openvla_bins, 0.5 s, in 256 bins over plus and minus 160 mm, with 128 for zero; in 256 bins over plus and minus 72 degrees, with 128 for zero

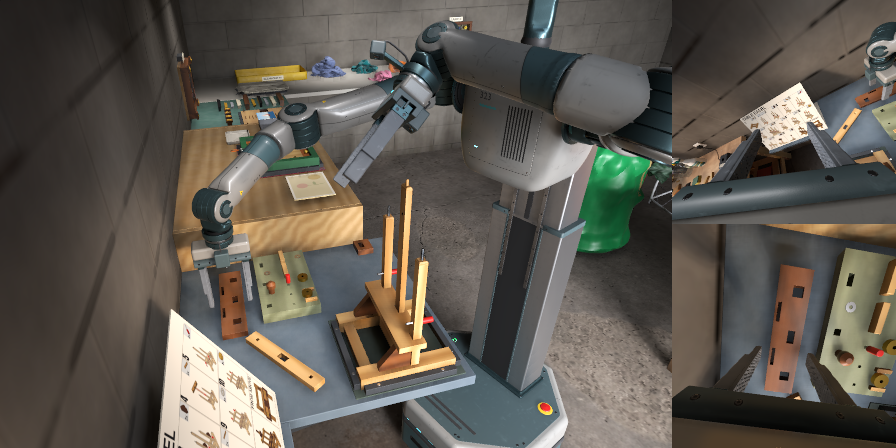R -263 183 1109, 3 86 50, 97 -16 21, 82. L 19 -76 704, -60 80 -8, -16 -2 99, 84. Base. Camera 759, -3 -86 -50

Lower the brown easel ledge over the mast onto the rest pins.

129 147 139 128 128 128 163 128 128 128 128 128 128 166 128 128 128
